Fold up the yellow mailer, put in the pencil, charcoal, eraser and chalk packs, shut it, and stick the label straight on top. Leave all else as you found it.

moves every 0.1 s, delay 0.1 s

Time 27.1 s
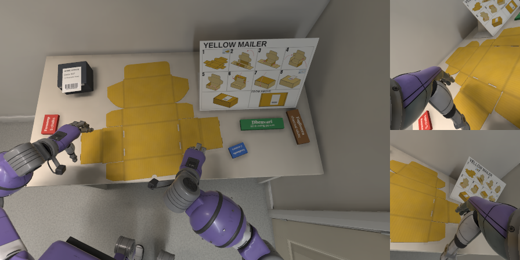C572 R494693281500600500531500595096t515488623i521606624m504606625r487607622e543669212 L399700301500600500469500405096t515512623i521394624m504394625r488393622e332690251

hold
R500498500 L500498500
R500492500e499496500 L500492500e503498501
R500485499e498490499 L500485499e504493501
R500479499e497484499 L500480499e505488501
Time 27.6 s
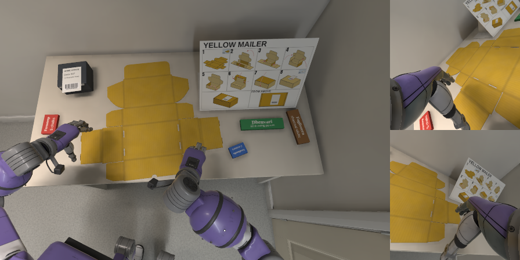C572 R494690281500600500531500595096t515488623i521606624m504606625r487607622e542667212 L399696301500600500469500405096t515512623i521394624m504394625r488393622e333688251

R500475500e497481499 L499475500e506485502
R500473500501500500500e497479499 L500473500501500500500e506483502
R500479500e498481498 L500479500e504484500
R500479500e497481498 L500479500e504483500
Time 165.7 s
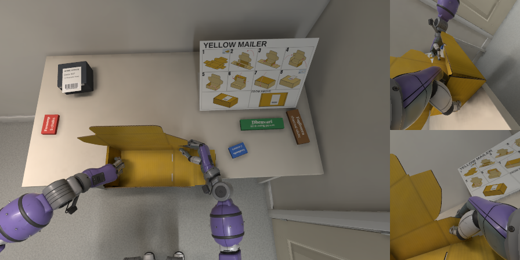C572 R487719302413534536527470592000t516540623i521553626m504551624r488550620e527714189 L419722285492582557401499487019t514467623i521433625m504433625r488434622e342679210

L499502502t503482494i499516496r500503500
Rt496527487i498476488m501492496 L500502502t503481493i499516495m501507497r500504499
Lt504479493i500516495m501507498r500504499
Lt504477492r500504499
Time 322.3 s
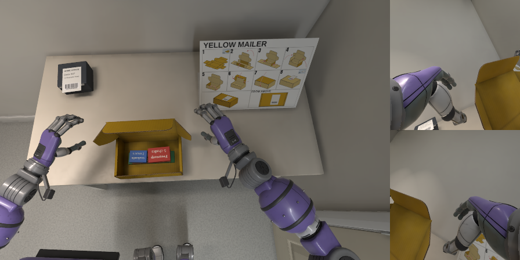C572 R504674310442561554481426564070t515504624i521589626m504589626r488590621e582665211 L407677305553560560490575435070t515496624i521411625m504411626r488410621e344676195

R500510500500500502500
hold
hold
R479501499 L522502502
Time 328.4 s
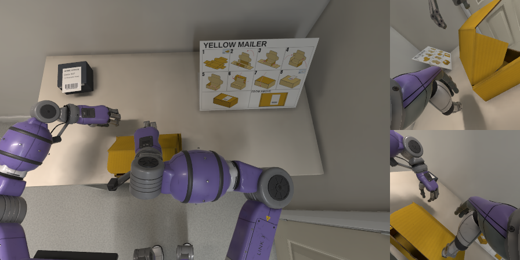C572 R464668290499600506480494598085t515497624i521597626m504597625r488596621e542644259 L420704322516598513403518485022t515471624i521435625m504434625r488434621e371660245

L516508498500503499500
R498501500498500500500 L533515497500505499500
R493508501492501499500 L542519496500505498500e516510508
R487514501487501497500 L540517496501505498500e515508507
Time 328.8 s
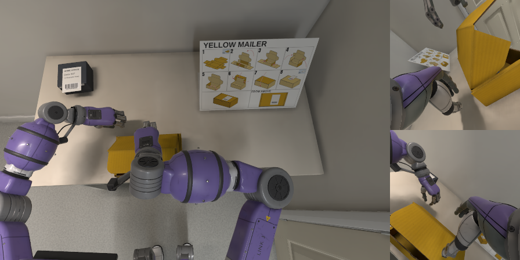C572 R463669290499600503480496598085t515497624i521597626m504597625r488596621e540644260 L429708321517598512402519490022t515471624i521435625m504434625r488434621e375663247

R486519498487500497500 L535515495501504498500
R490520495491500498500 L528509495500503499500
R496522490495500499500 L523506495
R499522488499501500500 L520503495
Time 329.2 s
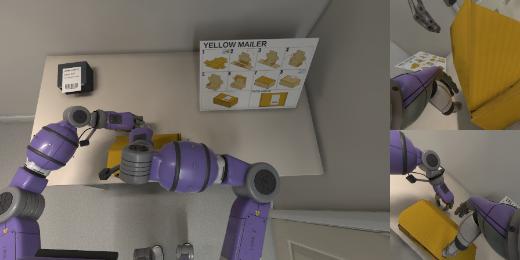C572 R458677288503599487481513597085t515497624i521597626m504597625r488596621e534648262 L443714318520597511402521495022t515471624i521435625m504434625r488434621e381666249

R501523487505501501500 L518502495
R501523486510500502500 L516502495
R501523488513500503500 L510501497
R501522491515500503500e510513495
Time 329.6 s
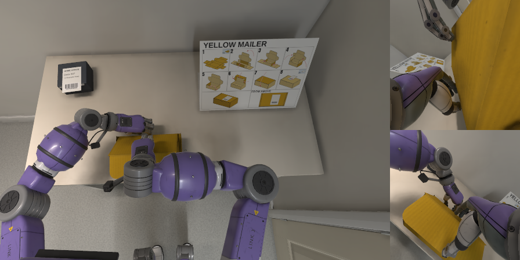C572 R459687283501600496481504598084t515497624i521597626m504597625r488596621e538655260 L451715316520597511402521495022t515471624i521435625m504434625r488434621e382667249

R500521499514500503500 L500500500
R499520508510500502500
R499518517501500501500
R499517521495500499500
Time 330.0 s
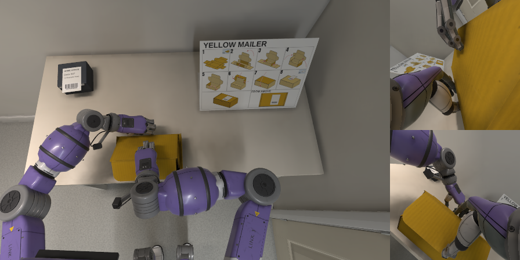C572 R458695284498599513481487597087t514495624i521597625m504597625r488596621e540659258 L451715316520597511402521495022t515471624i521435625m504434625r488434621e382667249

R499516517494500499500i501499500
R499516510t500506501
R500518502503500500500t500507501i501497500
R501519497507500501500t500508502m501499501
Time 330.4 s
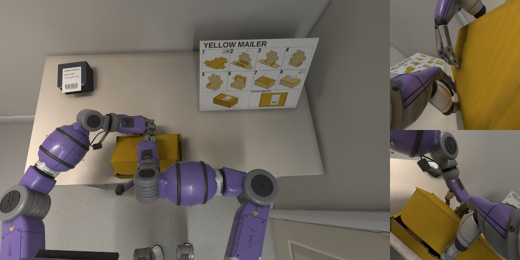C572 R458701290498600508482492598091t515492623i521599625m504598624r488596621e539662258 L451715316520597511402521495022t515471624i521435625m504434625r488434621e382667249

R501515496505500501500t500509502i500496501m501498502e504507496
Rt500510501i500495501m501497501
Rt500510501m501496501
Rt500507501i500493501m500498500r500496500 Li501499501
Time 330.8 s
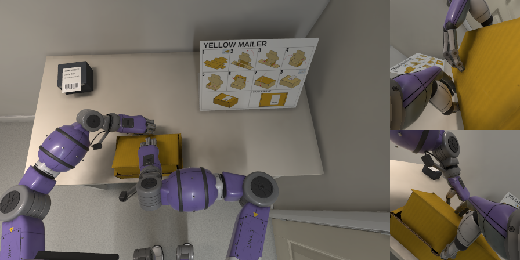C572 R458704289497599517482483597089t515495624i521598625m504599625r488596621e540664257 L451715316520597511402521495022t515471624i521435625m504434625r488434621e382667249

Rt500508502i500493502m500497501r500495500
Rt500506501i500495501m500498500r500497500
R501506498t500502500i500498500m500499500r500502500
R501506497t500500499i500501500m500501500r500504500
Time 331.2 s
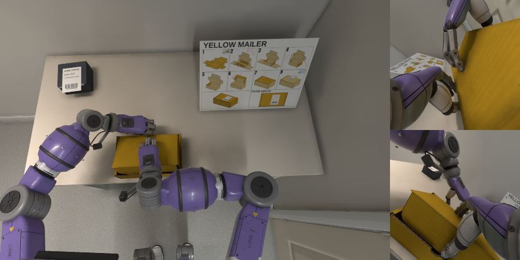C572 R458704289497599517482483597088t515496624i521598625m504599625r488593621e541664257 L451715316520597511402521495022t515471624i521434626m504434625r488434621e382667249

R501505496t500499500i500501500m500501500r500505500 Li500501499
R501505496t500499500i500501500m500501500r500504500
R501505496i500501500m500501500r500504500
R500504495t500495500i500504501m500504501r500507500
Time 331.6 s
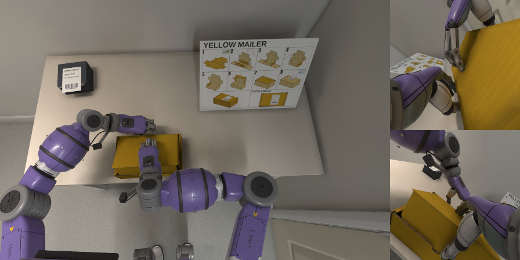C572 R458704288497599516482484597094t515493624i521603624m504603624r488598621e541664257 L451715316520597511402521495022t515472624i521435625m504434625r488434621e382667249

R500504495t500494499i500503500m500504501
R500504496497500499500m501503501r500506500
R498507496492500496500i500498501m501501501
R497506494488500494500m501499501 L498498501
